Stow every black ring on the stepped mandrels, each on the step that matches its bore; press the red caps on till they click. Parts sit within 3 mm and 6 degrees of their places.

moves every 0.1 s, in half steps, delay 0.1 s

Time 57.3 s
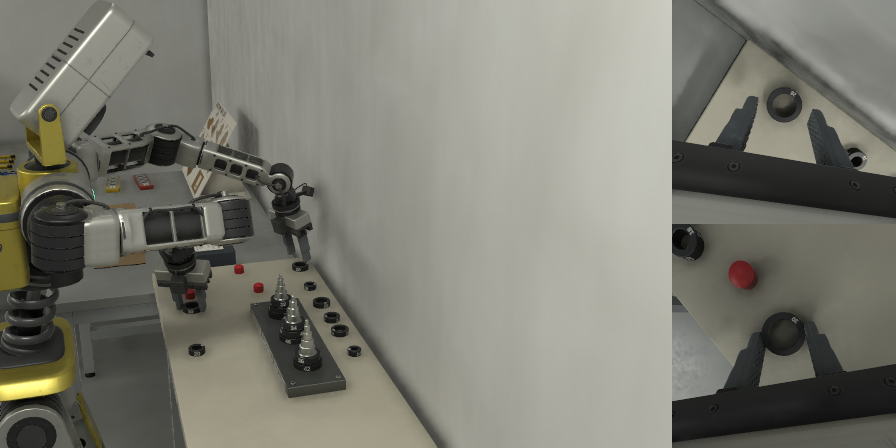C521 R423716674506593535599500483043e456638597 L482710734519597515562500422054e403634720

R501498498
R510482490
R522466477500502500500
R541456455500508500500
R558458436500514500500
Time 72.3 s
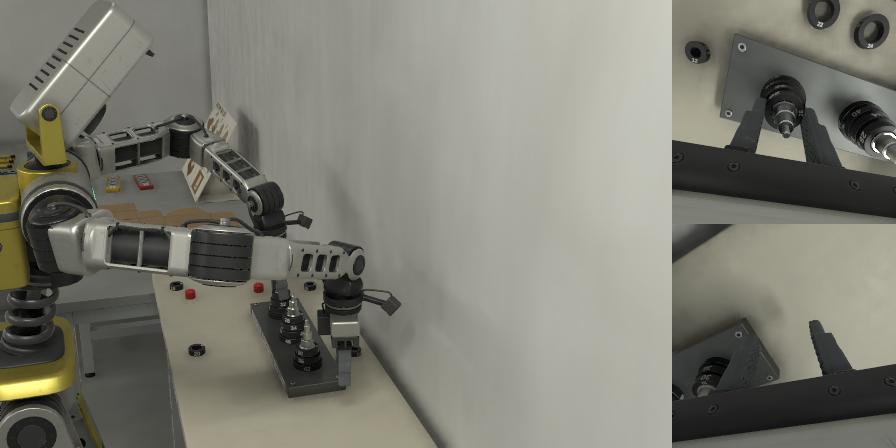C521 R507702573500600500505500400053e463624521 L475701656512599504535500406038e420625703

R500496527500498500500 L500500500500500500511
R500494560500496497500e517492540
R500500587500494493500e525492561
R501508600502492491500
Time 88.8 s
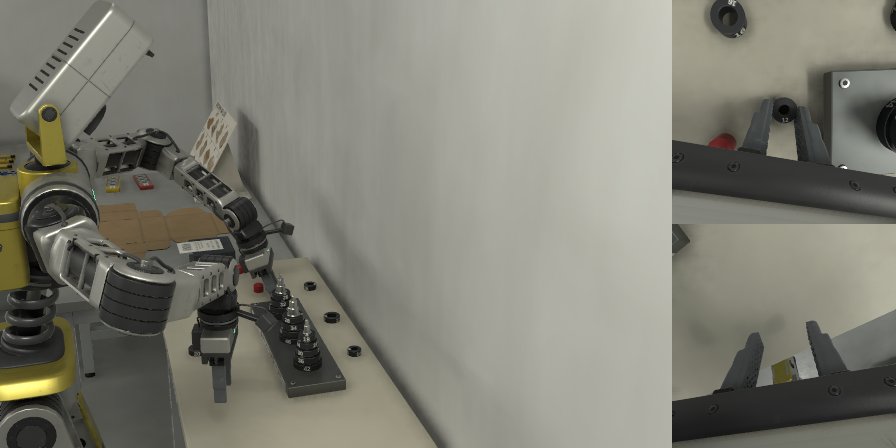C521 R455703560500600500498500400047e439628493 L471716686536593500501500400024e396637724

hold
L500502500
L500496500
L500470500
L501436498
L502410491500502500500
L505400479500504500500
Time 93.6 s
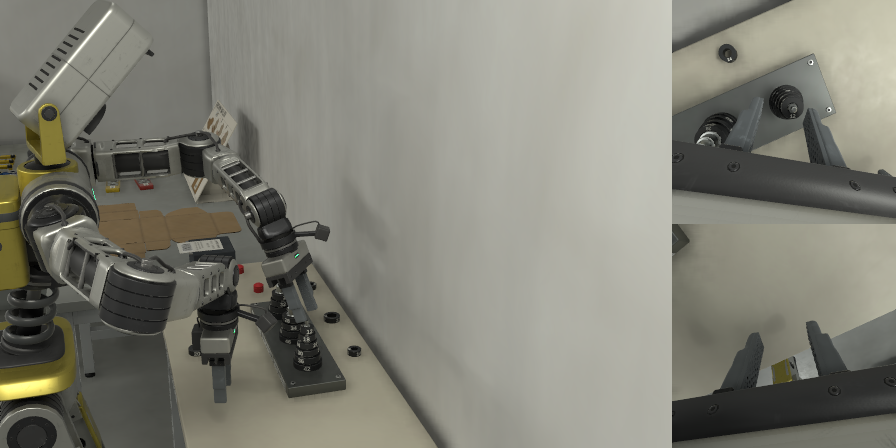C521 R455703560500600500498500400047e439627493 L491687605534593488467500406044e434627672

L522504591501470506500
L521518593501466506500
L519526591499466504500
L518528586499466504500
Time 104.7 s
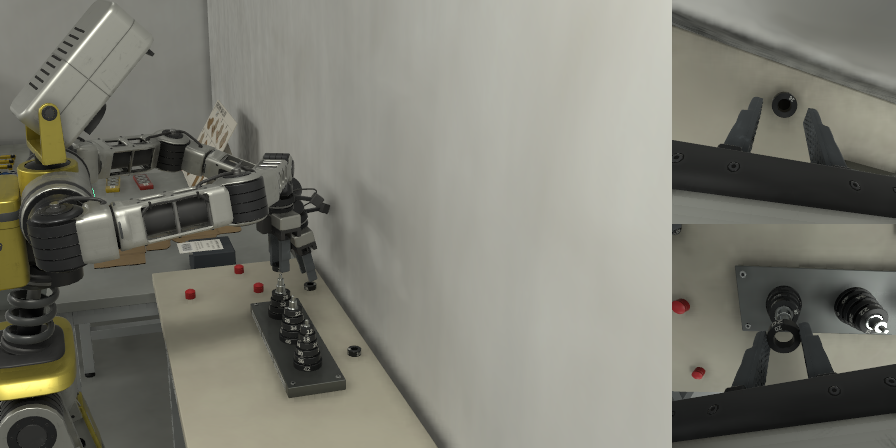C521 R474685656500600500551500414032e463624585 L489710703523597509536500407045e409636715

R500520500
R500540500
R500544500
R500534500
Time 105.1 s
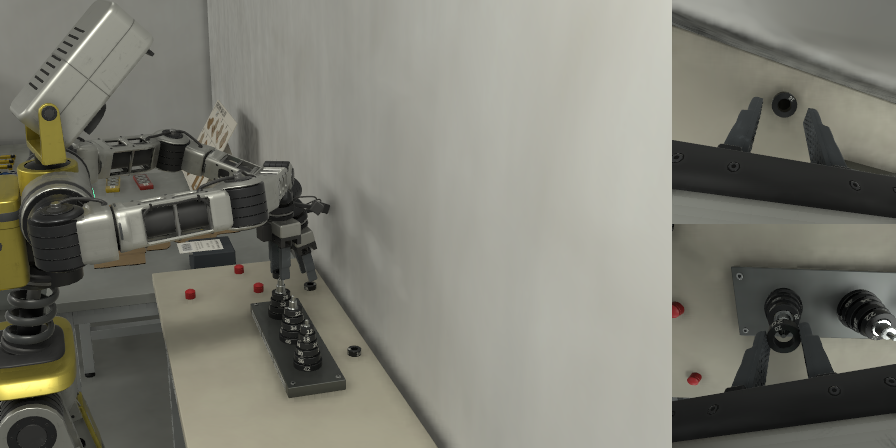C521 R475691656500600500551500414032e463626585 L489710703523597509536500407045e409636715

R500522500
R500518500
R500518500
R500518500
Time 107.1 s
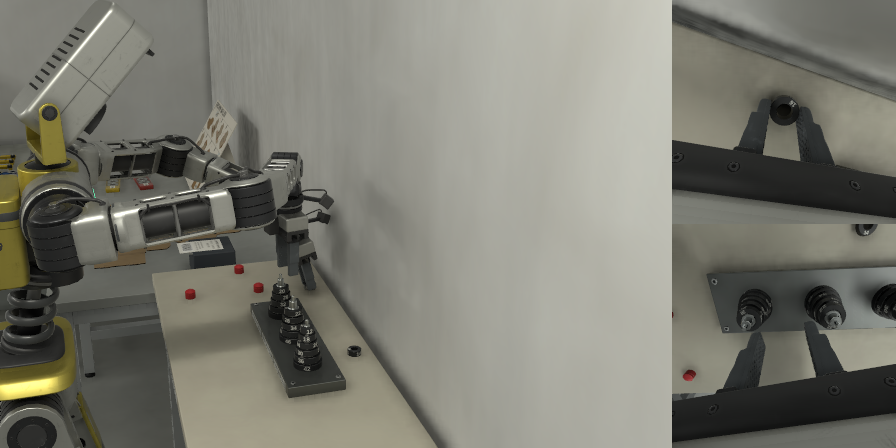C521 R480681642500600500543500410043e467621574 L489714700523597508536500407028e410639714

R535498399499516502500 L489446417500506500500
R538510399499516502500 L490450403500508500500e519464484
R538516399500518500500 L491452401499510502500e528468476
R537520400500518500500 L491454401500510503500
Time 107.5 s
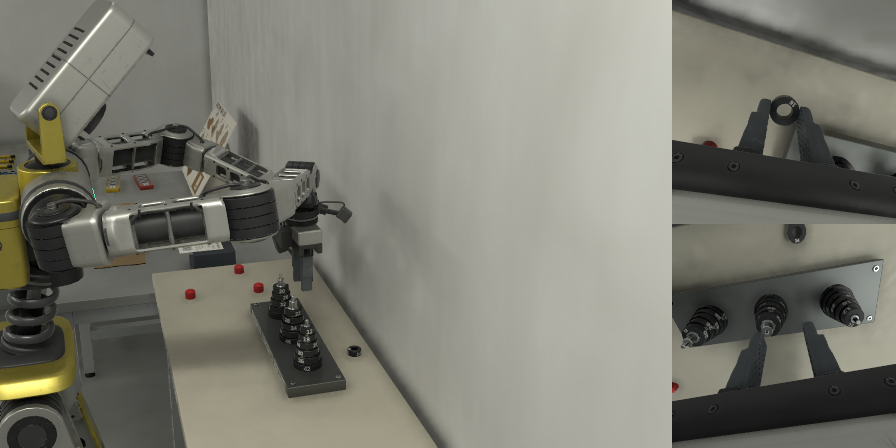C521 R489681621500600500532500405040e470619553 L487703683524597508531500405028e412632713

R538524401499518502500 L488456402500510500500
R537528403497516500500 L489454400500510500500
R536534405498516499500 L488456399499512502500
R536536405500516500500e480510436 L489458397499512502500
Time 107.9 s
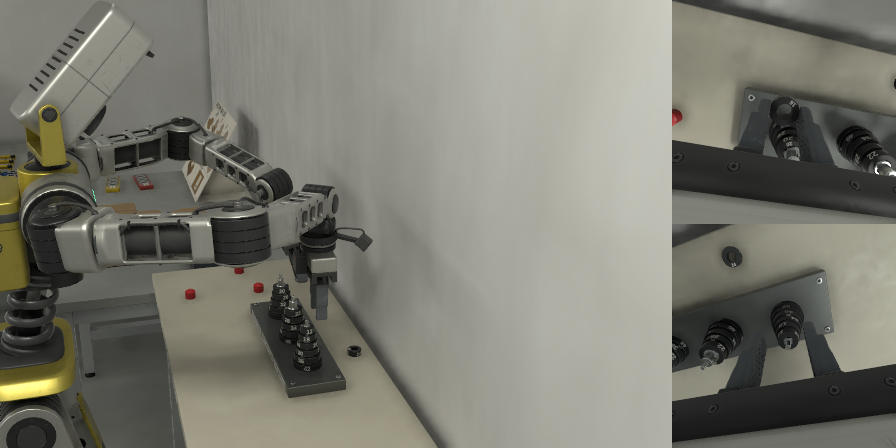C521 R497687600500600500520500402040e468622536 L485693661524597506524500403028e418627706

R536540405500516500500 L491462398500510500500
R535544409500514500500 L491462398500508500500
R530550415500512500500 L489466400500508500500
R523546435500510500500 L492478417500506500500
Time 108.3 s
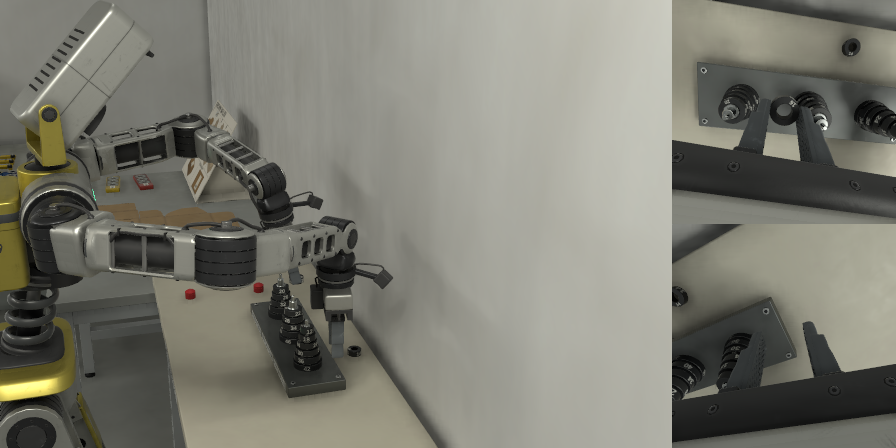C521 R505696580500600500508500400040e464626523 L483685639524597504517500401028e425623695

R517540458498506499500 L494490441498504499500
R507524480 L495498469
R504508495
R500500500500500500500
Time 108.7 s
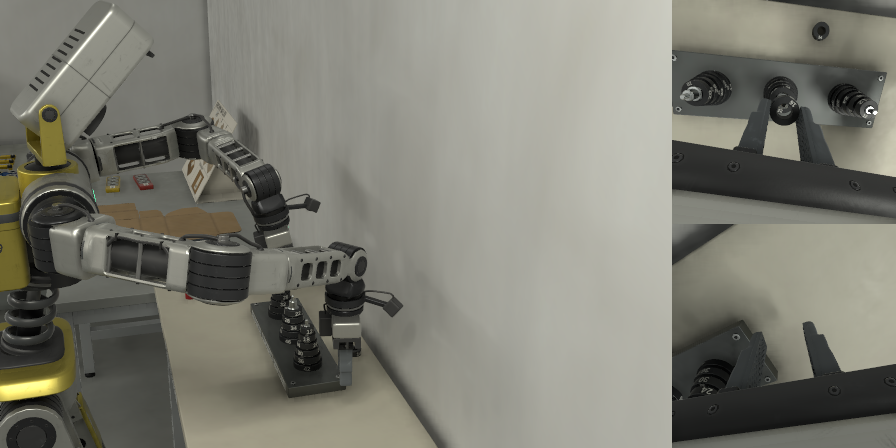C521 R508703572500600500505500400040e462629519 L482683628524597503514500401028e429621687

hold
L500502500
L500514500
L500528500
L500532500
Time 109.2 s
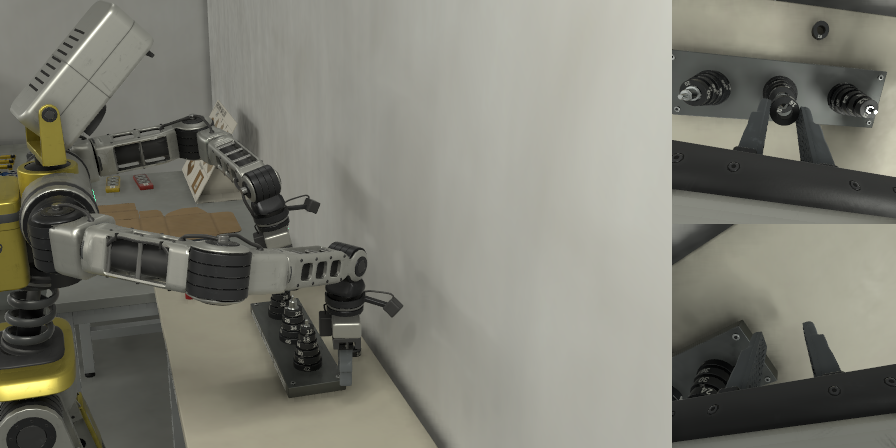C521 R507703572500600500505500400040e462629519 L482684628524597503514499401028e429622687

L500528500
L500524500
L500518500
L500518500
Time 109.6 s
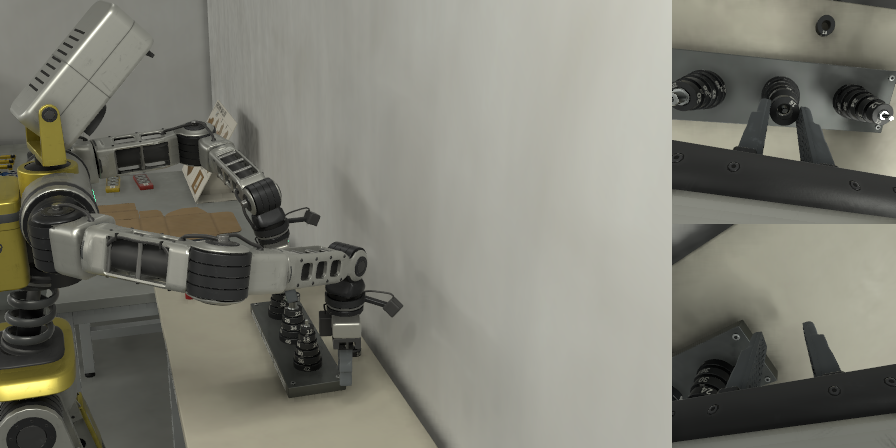C521 R507703572500600500505500400040e462629519 L482690628524597503514500401028e429625686

L500518500
L500512500
L500504500
hold
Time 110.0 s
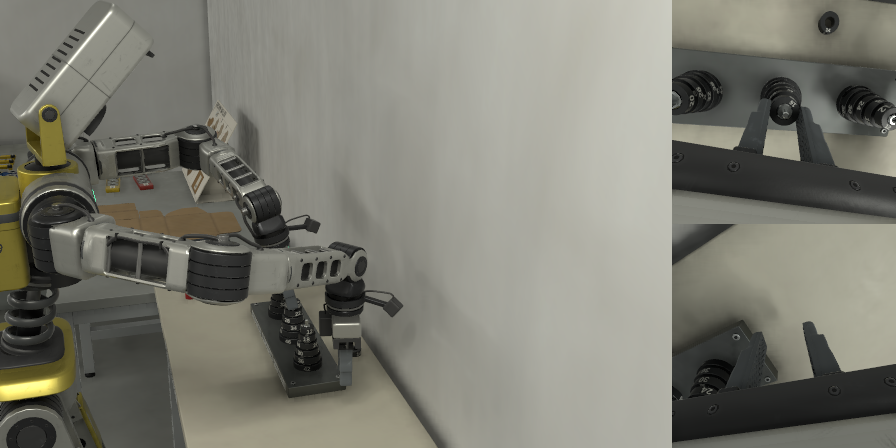C521 R507702572500600500505500400040e462629519 L482693628524597503514500401028e430627686

hold
R501500506 L500502500502500501510
R502500514
R503498520
R504498525501498498500
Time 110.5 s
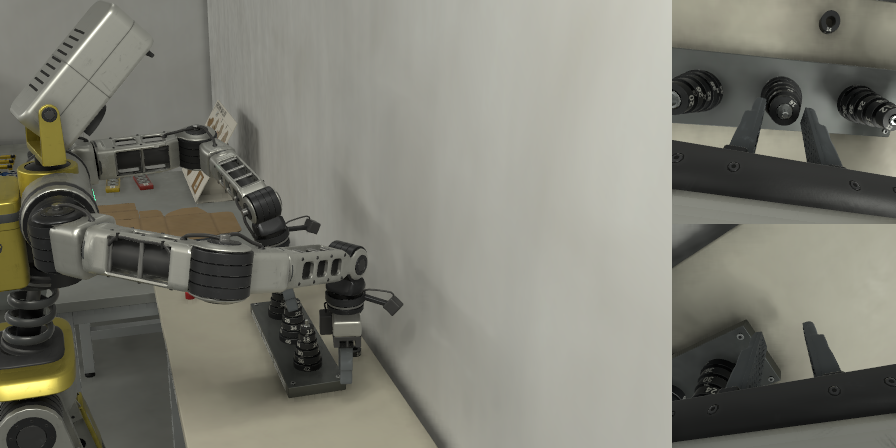C521 R508702574500600500505500400040e463630520 L482694628524597504514500401038e430627686

R503500537500496497500 L500498500
R504502548500494497500 L499494502
R508508566501490496500 L498474506
R512516581502486494500 L495452516499498502500
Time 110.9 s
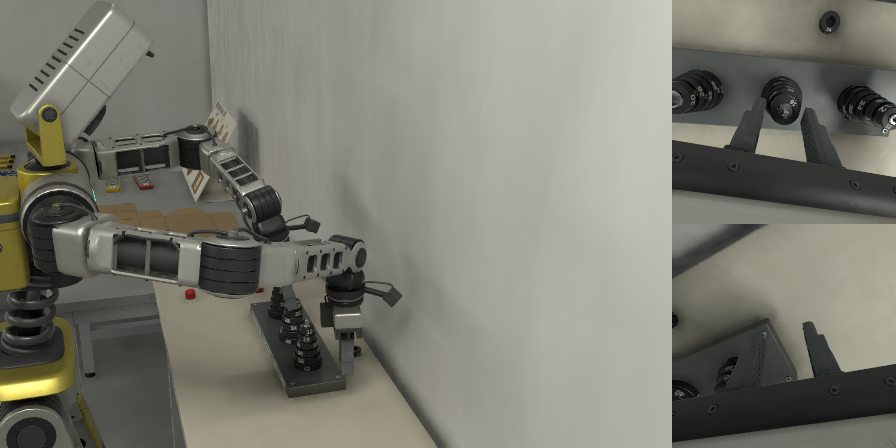C521 R509703583502600500508500400040e465630525 L482693629524597504514500401038e430627686

R513522597502482491500 L485450544498494503500
R513524607502480491500e518510586 L474464573498492503500
R512522611502480491500 L467482592498490506500
R513520607502480491500 L463496600498488506500
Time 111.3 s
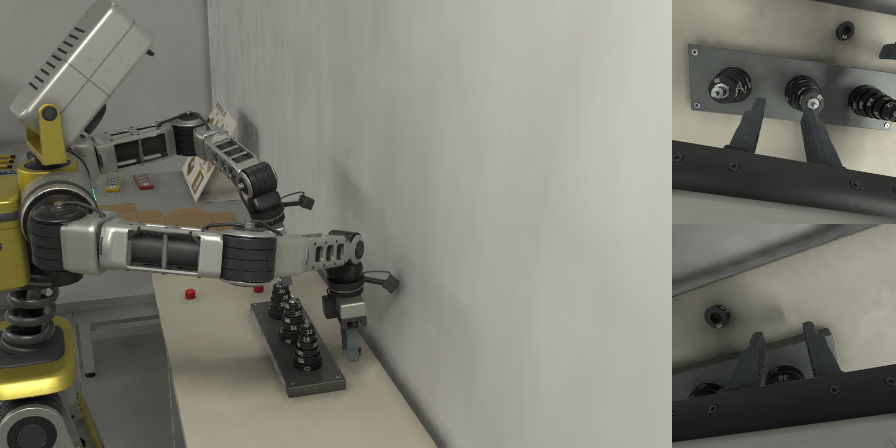C521 R511707604507600502522500402040e470633541 L478683640522597503518499402038e425621695

R512516588503486492500 L462510601498486506500
R508508566502490494500 L462514601497486508500
R504502535 L463518600498484509500
L463522600498484509500
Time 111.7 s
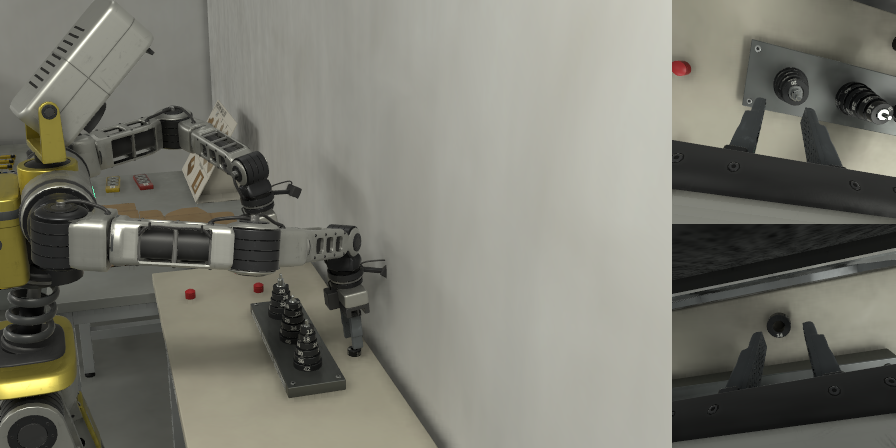C521 R513710621511599504531500405040e470636559 L470685662517599503528498404038e413622711

L463526600498484509500
L462528599497484508500
R500500500 L463530597497484508500
L465530598497484508500
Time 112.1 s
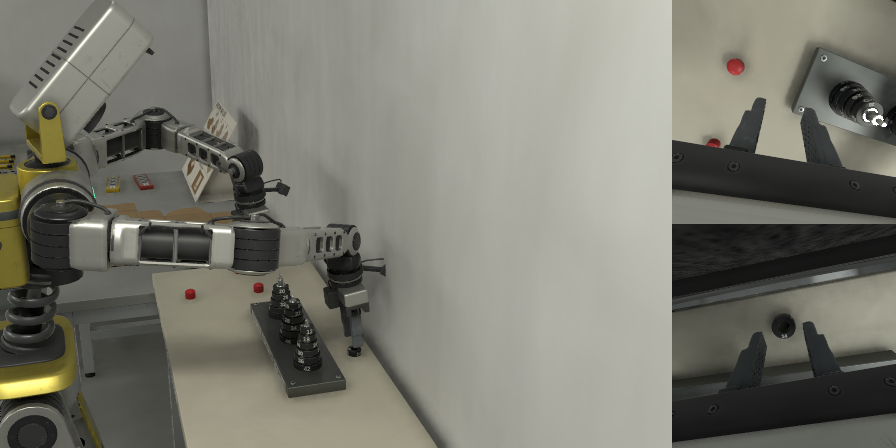C521 R513710621512599504531500405040e470636560 L461691683511599503540498408038e399625722

L465532598498484509500
L465534598498484509500e446508522
L464536595498486506500e449508519
L465536594498486506500e454510515
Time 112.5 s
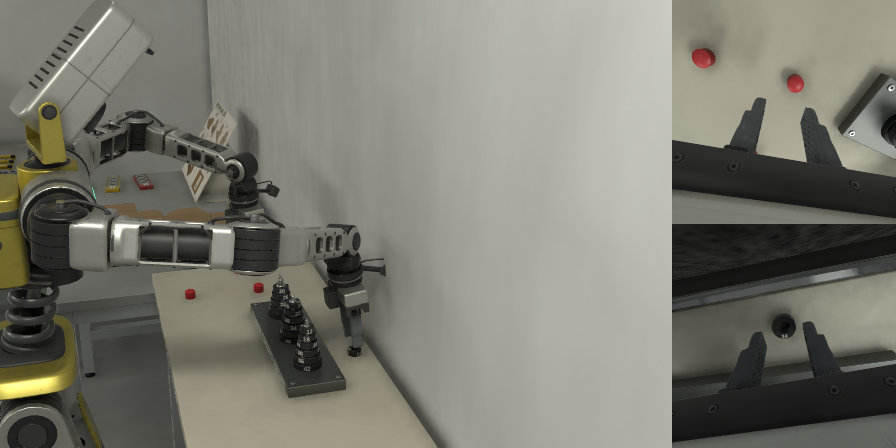C521 R513710621512599504531500405040e470636560 L452699706504600501551499414038e383628730

L465538594498486506500
L469540589499488504500
L474540573499492504500
L482532551500496503500
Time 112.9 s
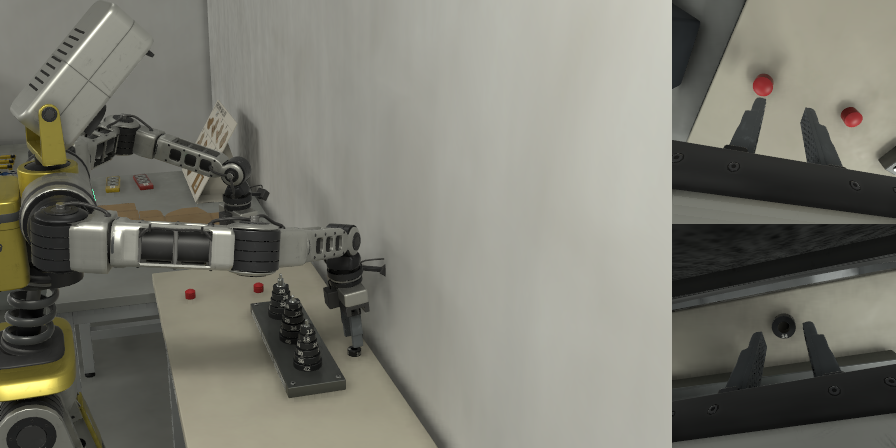C521 R513710621512599504531500405040e470636560 L446706723501600500558499419038e377631731

L491518526
L497506508500498500500
hold
hold
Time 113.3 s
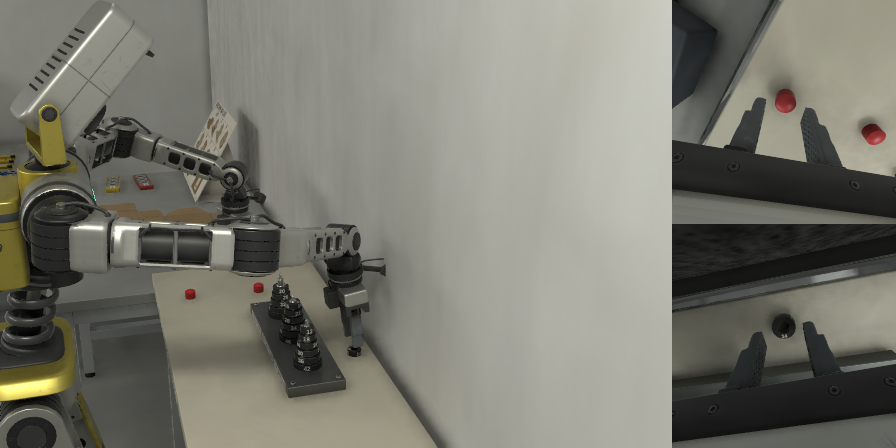C521 R513710621512599504531500405040e470636560 L444710728500600500560500420038e375632732

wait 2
R502522501
R502542501
R500538500
R500518500500500500477
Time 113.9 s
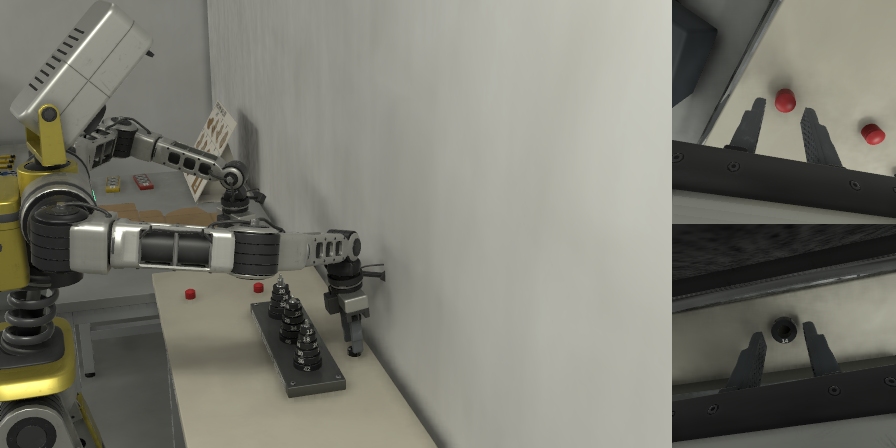C521 R513714622511599504531500405040e470639561 L444710728500600500560500420038e375632732

R500508500
hold
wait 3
R499500502
R492482507
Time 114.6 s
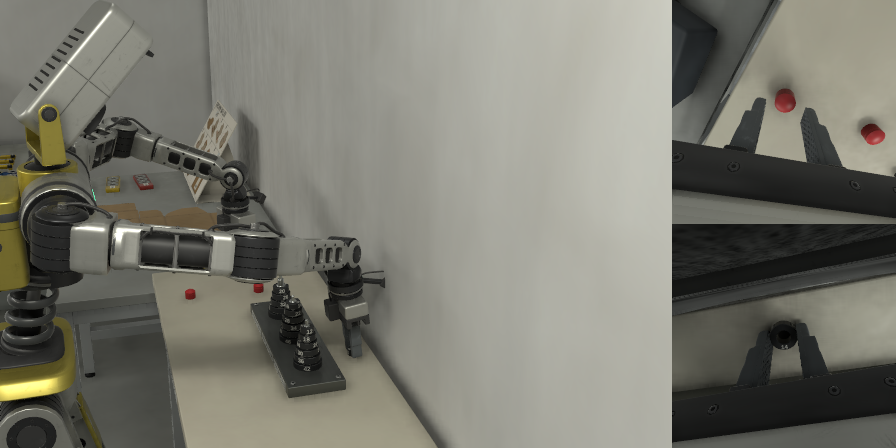C521 R513717622511599504531500405027e469640562 L444710728500600500560500420038e375632732

R482460517500498500500
R467442531500496500500
R451438546500492500500
R442440554500490500500
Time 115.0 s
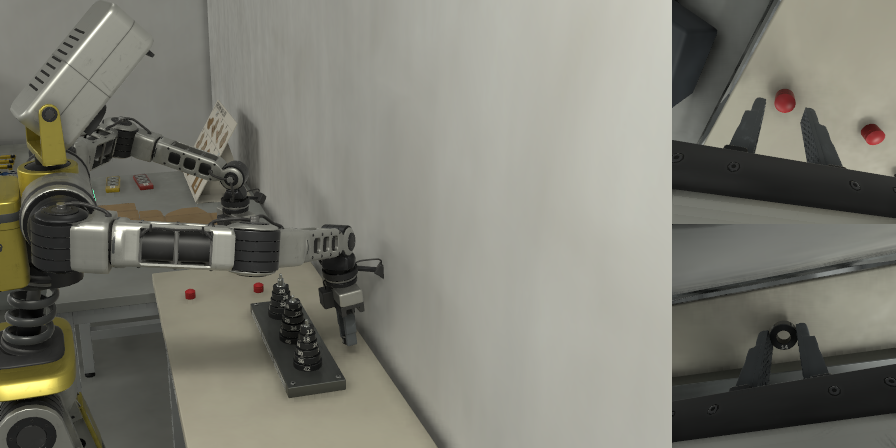C521 R509709625511599504533500405027e470636561 L444710728500600500560500420038e375632732

R439442555500488500500e499462524
R439444555500488500500e496460529
R438446556500488500500e494466535
R438448556499488502500 Le500496500
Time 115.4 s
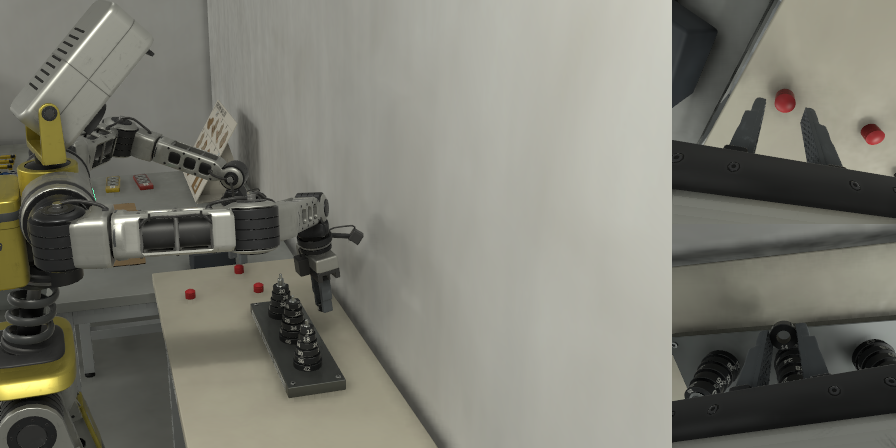C521 R496697637512599505540500408027e470628566 L444710728500600500560500420038e375632732

R439448559500488500500
R437452558500490500500
R439460555500492500500
R451470546502494501500
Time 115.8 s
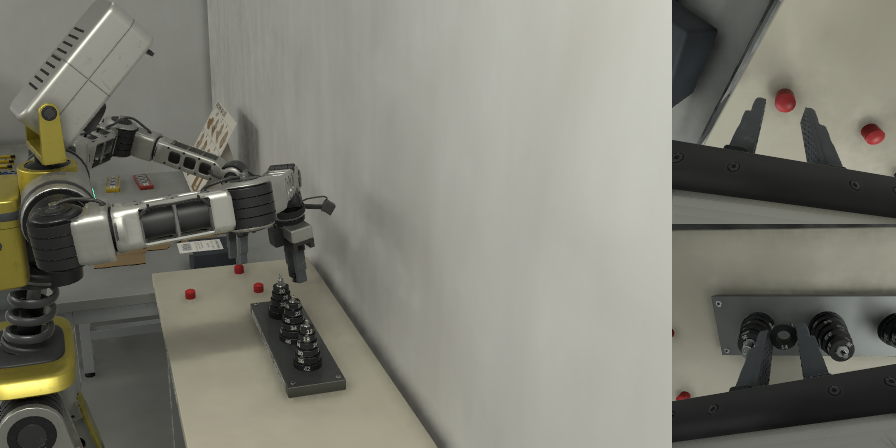C521 R483686649511599506548500412027e467622575 L444710728500600500560500420038e376632732

R463486533
R481496519500498500500
R494500508500498500500
hold
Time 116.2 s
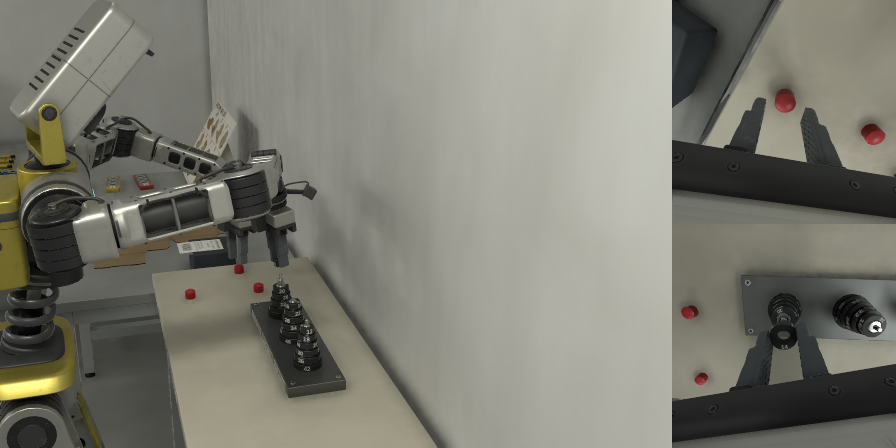C521 R474682656511599506551500414027e465620581 L444710728500600500560500420038e376632732

hold
R501518498
R500534500
R500538500
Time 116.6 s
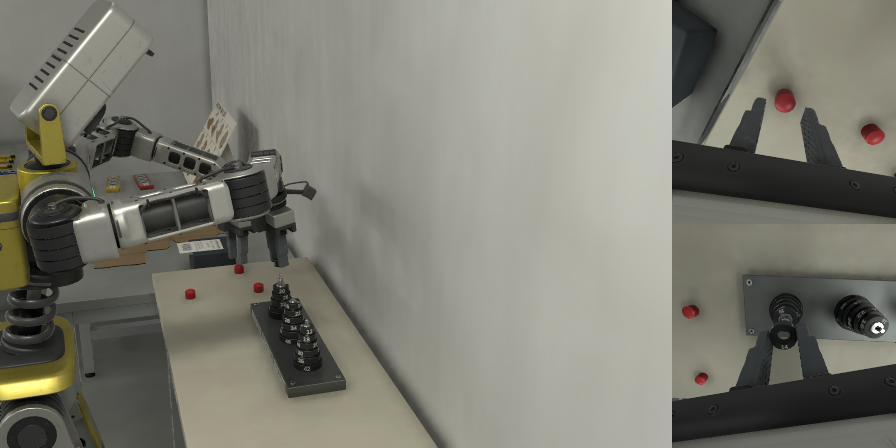C521 R475683656511599506551500414027e465621581 L444710728500600500560500420038e376632732

R500530500
R500524500
R500520500
R500518500
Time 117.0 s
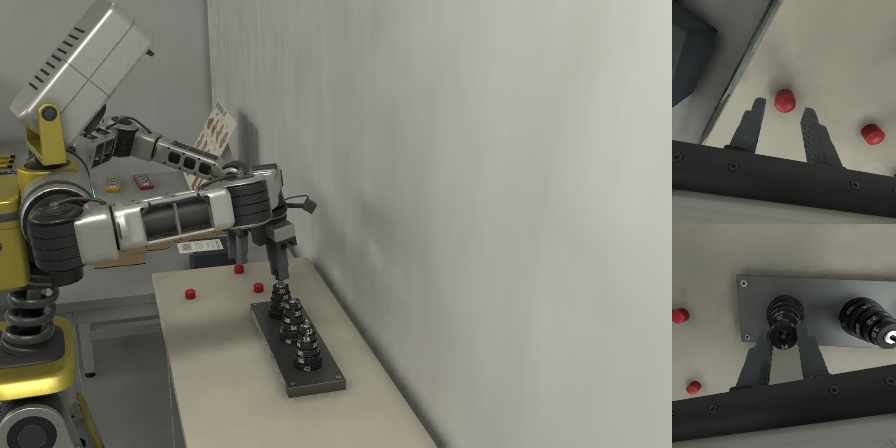C521 R475690656510599506551500414027e465624582 L444710728500600500560500420038e376632732

R500516500
R500512500
hold
hold
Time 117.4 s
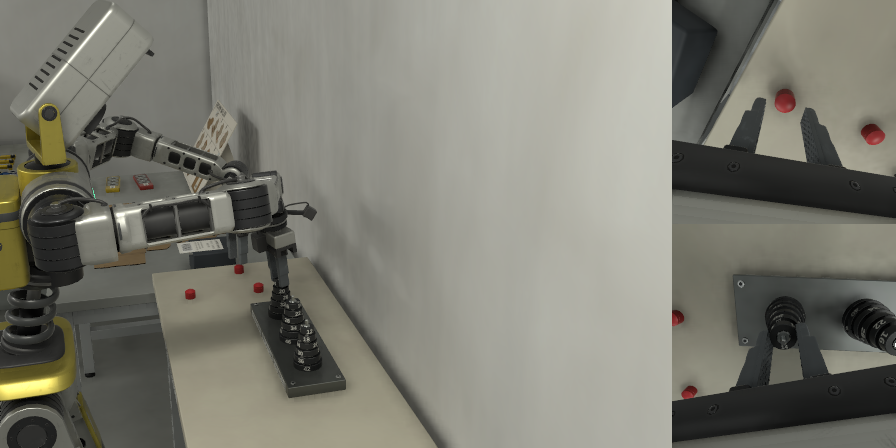C521 R475694656510599506551500414027e465626582 L444710728500600500560500420038e376632732

R500502500500500500510 L501522498
L501542498
R500500500 L501536498
L502518501500500500474
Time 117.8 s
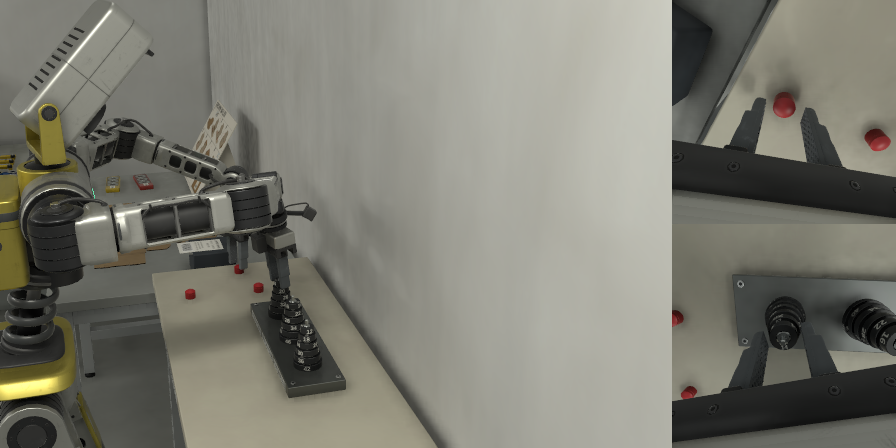C521 R475694656511599506551500414037e465626582 L444714727500600500560500420038e377633731

L500508500
R501496498500500500511
R502474494
R506452482499504502511
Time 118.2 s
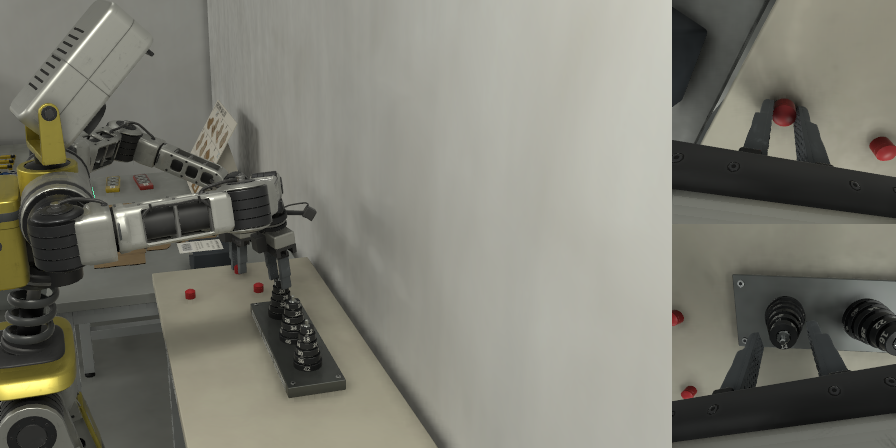C521 R475693656511599507551500414048e465626582 L444716728500600500560500420023e378634731

R513444455499508502500
R524450428499512502511 L500498497
R530462410500514503500 L504480488
R530472403499516504500 L511458476500502500500
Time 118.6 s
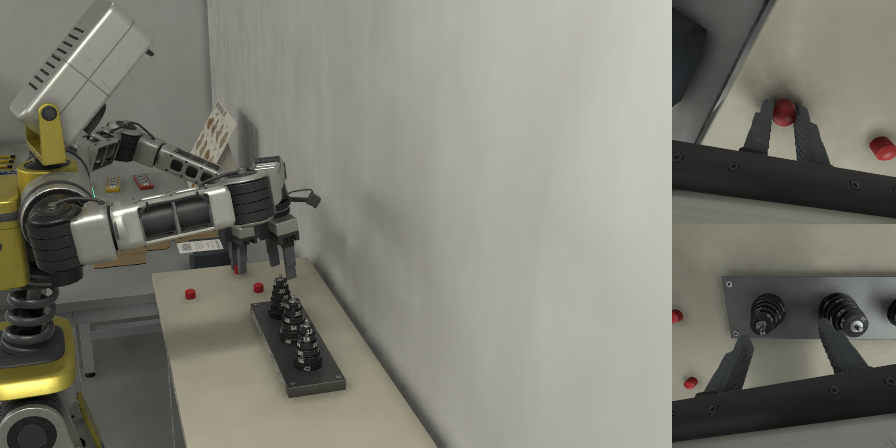C521 R478682645510599505545500411070e469619567 L444716727500600500560500420023e377634731

R532480399498518506500 L520446450500504500500
R532486399498518506500 L527446423500506500500
R532490397499520504500 L534452411502508501500
R532492397498520503500 L533456408500508500500
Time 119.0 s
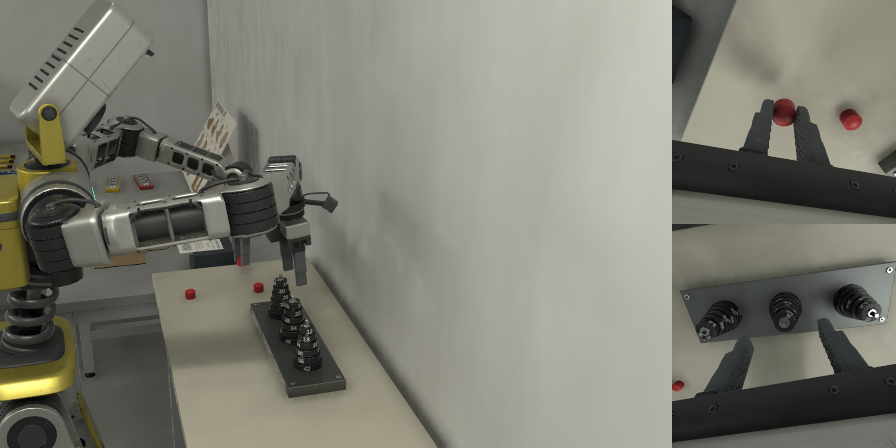C521 R485678626507600504535501406070e470617552 L448706717500600500557500418023e380631731

R532494397496520505500e495500454 L535458406500508500500e553480479
R531496398498520506500e483502422 L535462406500510500500e559478471
R533496398499520504500e478506419 L535464406499510502500
R532498397499520504500e475502427 L534464403497510500500
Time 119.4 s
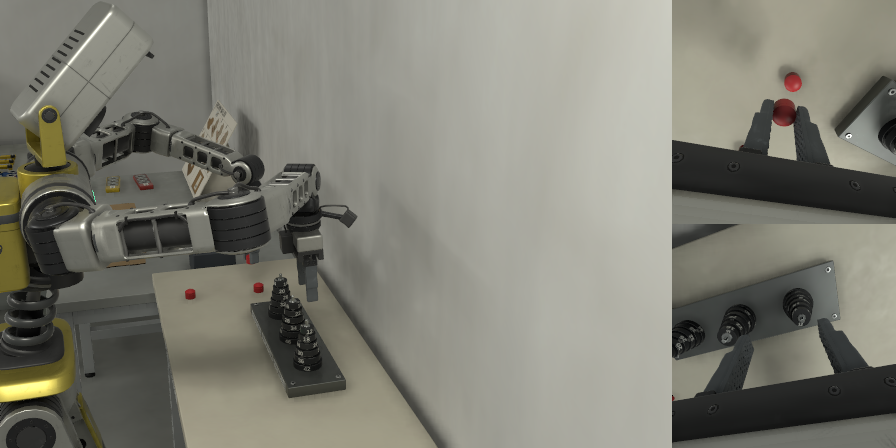C521 R492677604505600502520501402070e467618534 L456697697500600501552501415023e392628726

R531500398499520504500 L535466406500510500500
R532498399498518503500 L535466406500510500500
R532500399498516503500 L536468405500510500500
R530502403498514503500 L536470405498512499500
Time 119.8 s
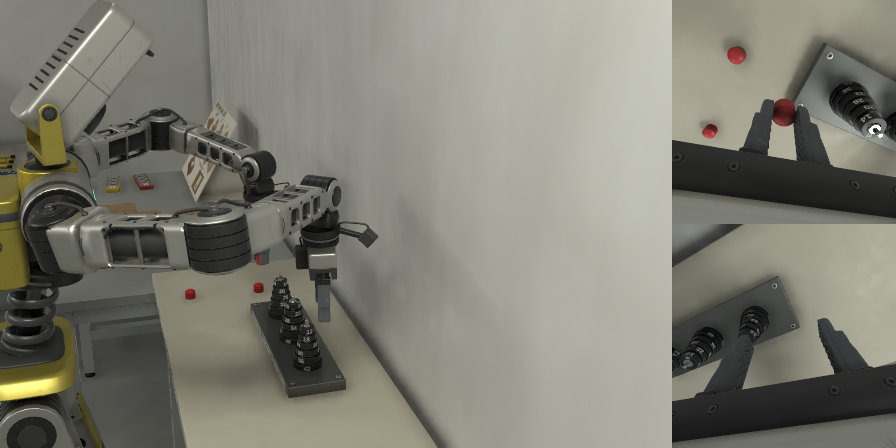C521 R499676582502600501506501400070e461619519 L464690677500600500545501411023e405624718

R525502419499512502500 L536472405498512499500
R518500441499508502500 L535472402500510500500
R511500468 L535474402500508500500
L537476403498508499500e548482421
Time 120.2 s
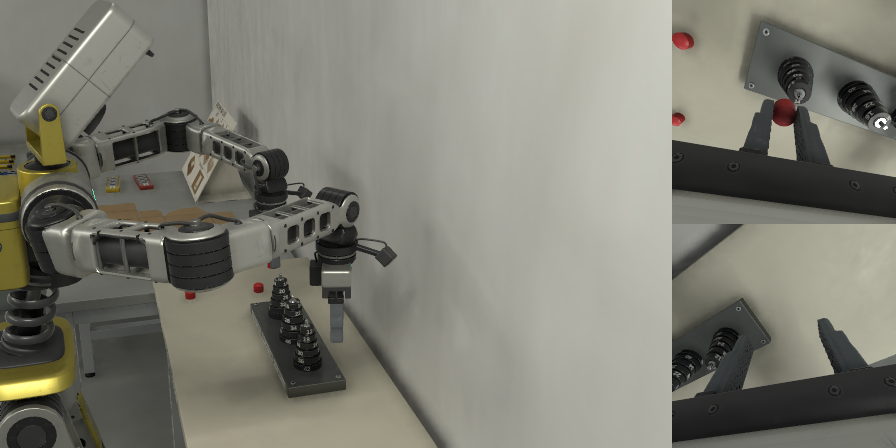C521 R504676565500600500497500400070e456621511 L472684656500600500538500408023e419622705

L536480405498508499500e544484418
L535486406501508498500e539494414
L527500423500506500500
R500500500 L519512447
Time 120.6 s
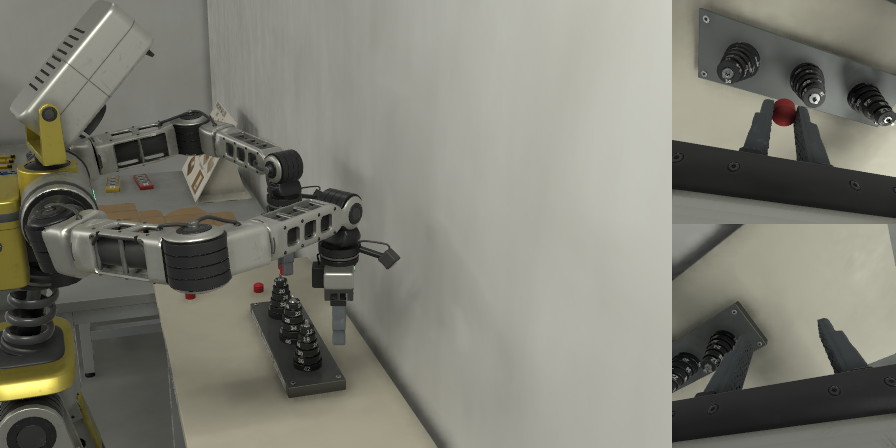C521 R505676563500600500497500400070e456621510 L479679636500600500533500405023e429620687

L511510476498502499500
hold
L500500500
hold
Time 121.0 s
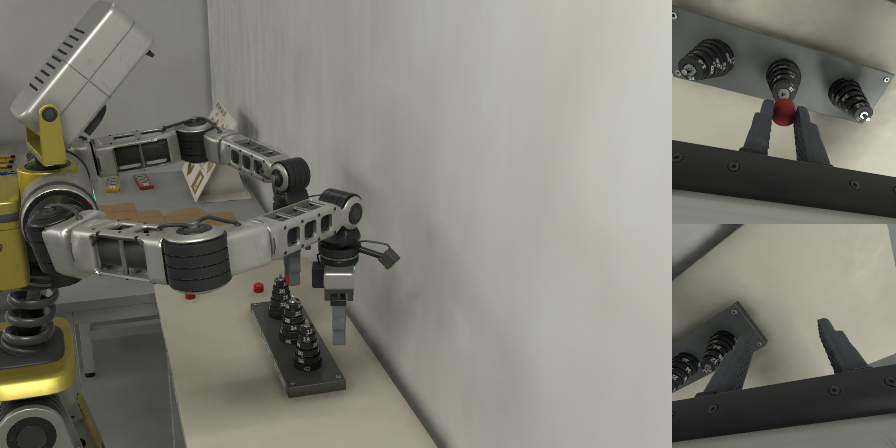C521 R505676563500600500497500400070e456621510 L482681628500600500531500405023e431621680

L500504500
L500520500
L502538501
L502540501
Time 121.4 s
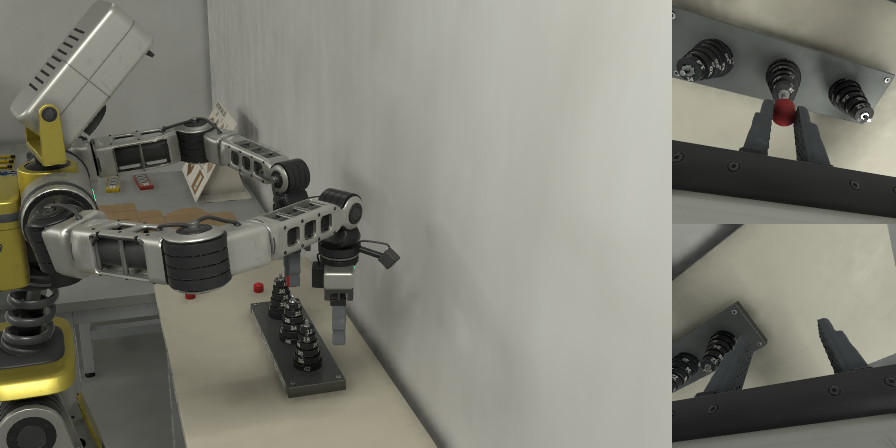C521 R505676563500600500497500400070e456621510 L482683628500600500531500405023e432622680

L500532500
L500528500
L500528500
L500520500
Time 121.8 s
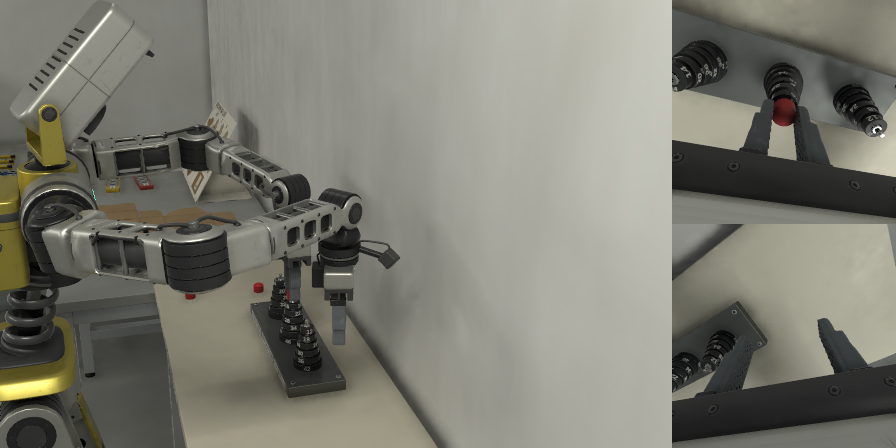C521 R505676563500600500497500400070e456621510 L482690628500600500531500405023e432626680

L500516500
L500508500
L500498500
L500496500
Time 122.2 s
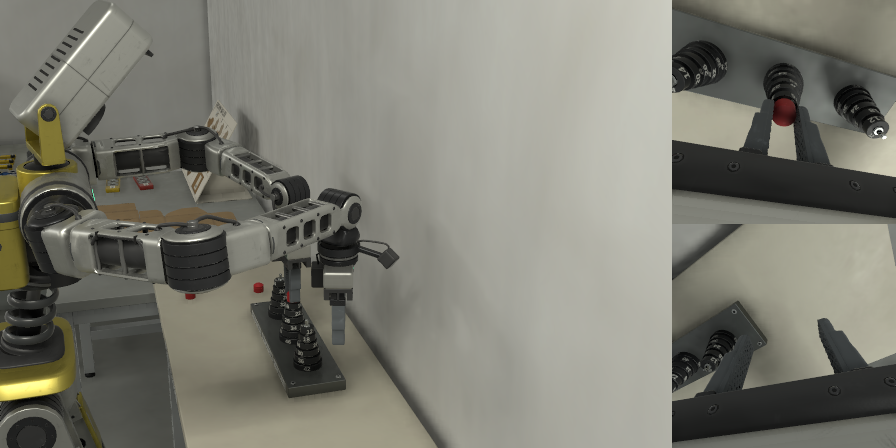C521 R505676563500600500497500400070e456621510 L482690628500600500531500405023e432626680

L500494500
hold
hold
L500494500500500500510
hold
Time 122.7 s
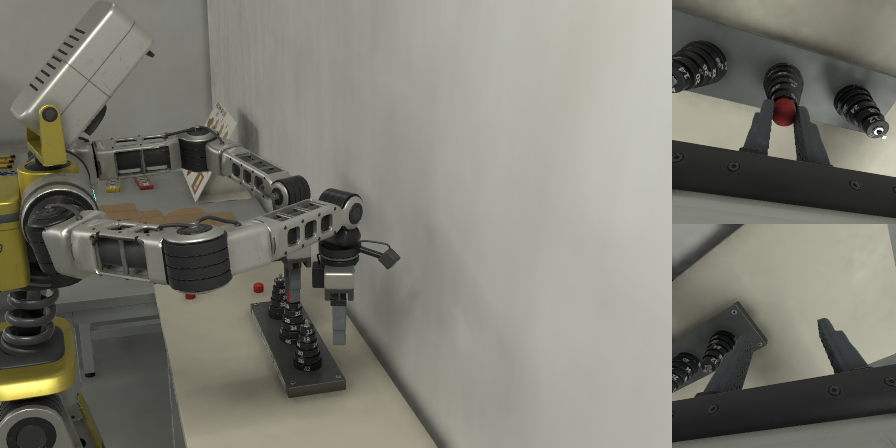C521 R505676563500600500497500400070e456621510 L482690628500600500531500405023e432626680

hold
hold
L499500502
L494482505
L488464513500498500503
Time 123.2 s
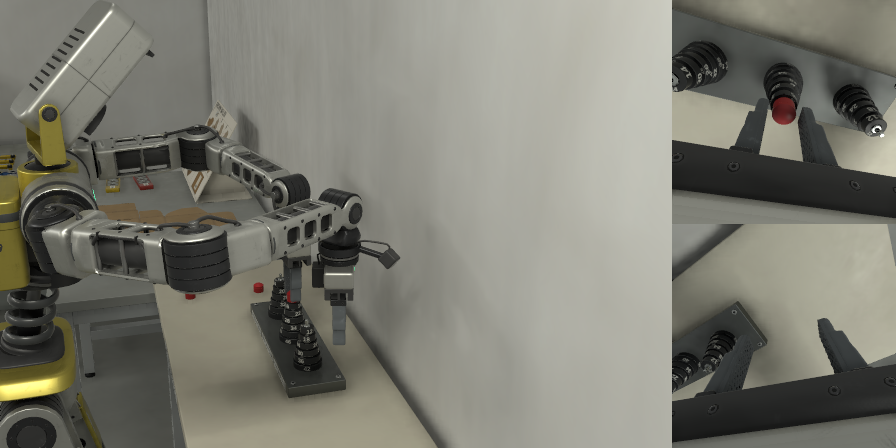C521 R505676563500600500497500400070e456621510 L482689628500600500531500405033e432626680

L469466532
L449480552500498500500
L437496565502498501500
L430508570502496501500
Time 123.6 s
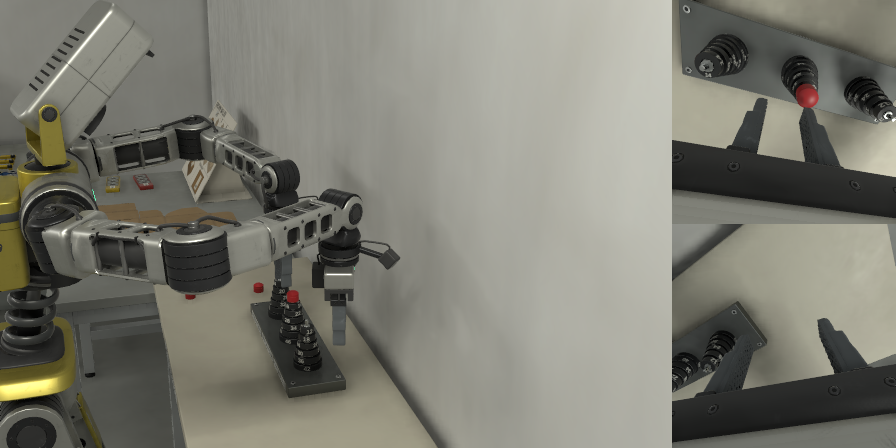C521 R505676563500600500497500400070e456621510 L476683635500600500532500405036e428622689

L429520572
L429524572499496502500
L429528572499494502500
L430530570500494500500
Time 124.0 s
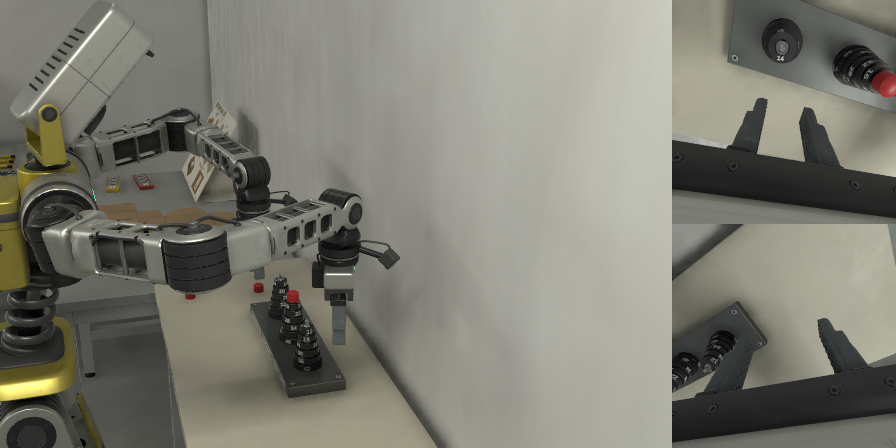C521 R505676563500600500497500400070e456621510 L461686650500600500534500406036e417622707

L430532570502496501500e432506562
L430534570502496501500
L433534567500496500500
L433536567499494502500
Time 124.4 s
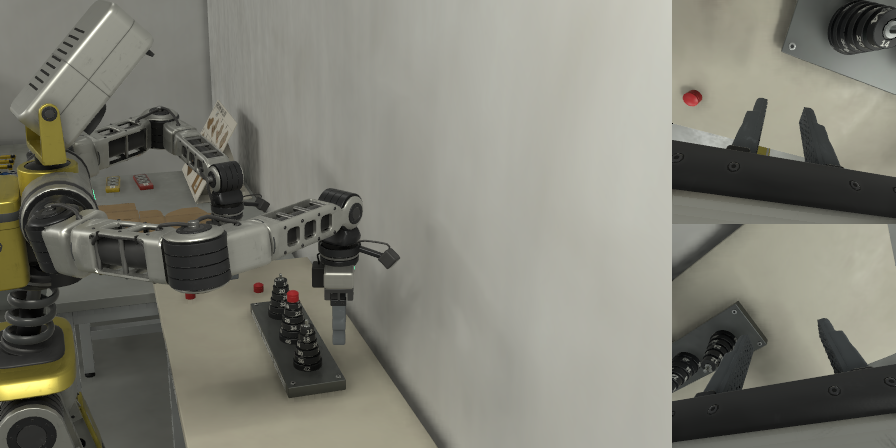C521 R505676563500600500497500400070e456621510 L446693665501600500538500407036e401624721

L433538567
L433540567502496501500
L434542566502496501500
L439542562
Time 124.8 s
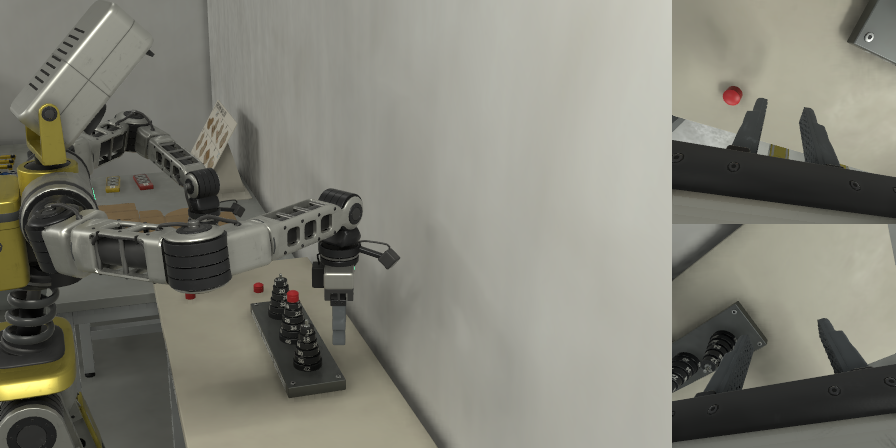C521 R505676563500600500497500400070e456621510 L431701679500600500541500409036e382628730

L453538550500498500500
L467532535500498500500
L482518517
L494506505
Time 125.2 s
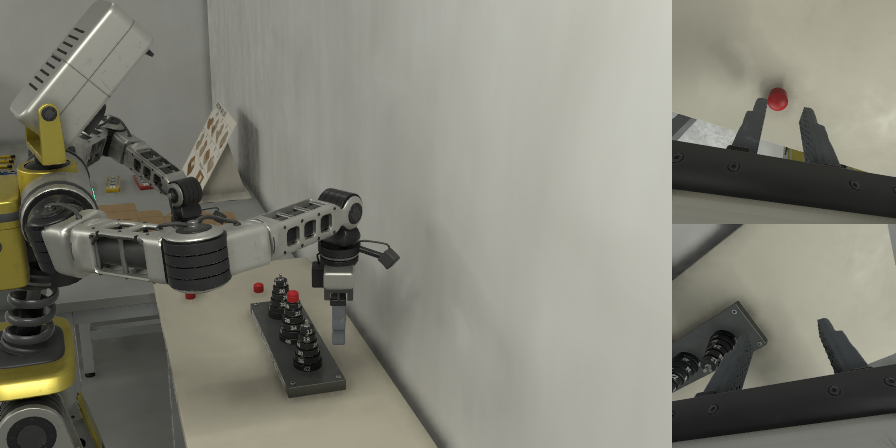C521 R505676563500600500497500400070e456621510 L420709690500600500542499409036e367632733

hold
hold
L502522501
L503542500e520508497
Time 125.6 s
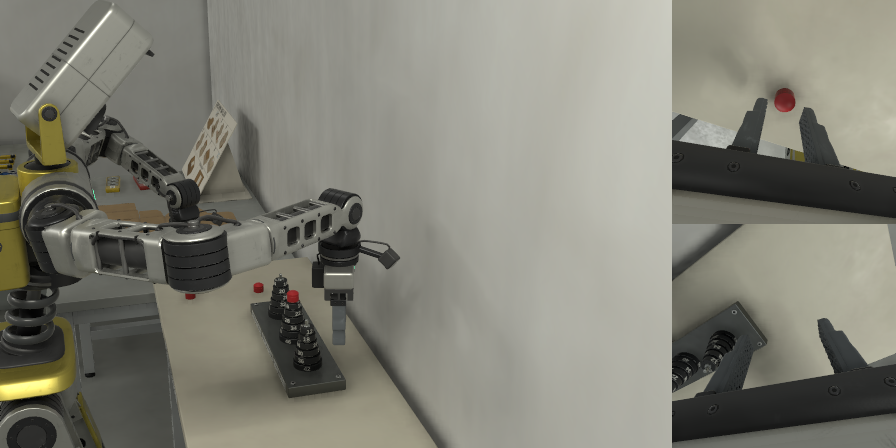C521 R505676563500600500497500400070e456621510 L420710691500600500542500409036e366632733

L501536498e517506498
L500518500500500500477e508502499
L500508500
hold
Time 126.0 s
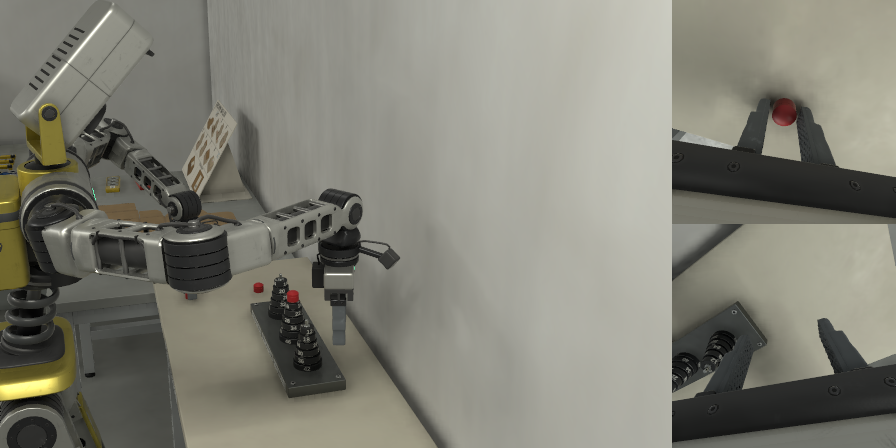C521 R505676563500600500497500400070e456621510 L420717691500600500542500409023e368633733

hold
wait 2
L501498498
L509480494
L521460485
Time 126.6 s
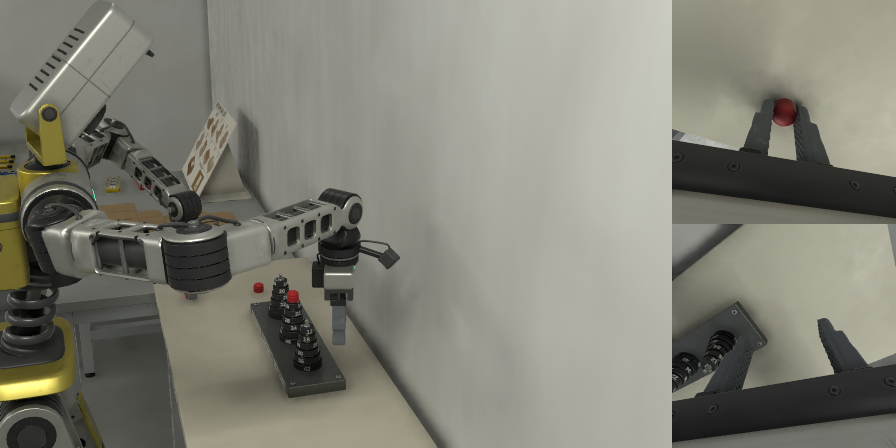C521 R505676563500600500497500400070e456621510 L420716690500600500542500409022e369633733

L541448471
L561446461500502500500
L571448455500504500500
L572450454500504500500
